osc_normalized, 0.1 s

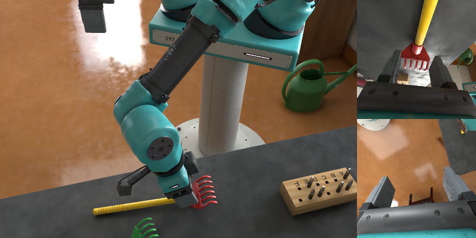R 574 -157 1130, 0 1 -100, 96 28 0, 93. L 716 64 835, -16 30 -94, -89 -45 0, 55. Camera 1173 196 1544, -66 -21 -72, -31 95 1

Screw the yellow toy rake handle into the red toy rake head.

[0.000, 0.000, 0.000, 0.000, 0.000, 0.000, -0.97, -0.030, 0.047, 0.090, 0.000, 0.000, 0.000, -0.56]
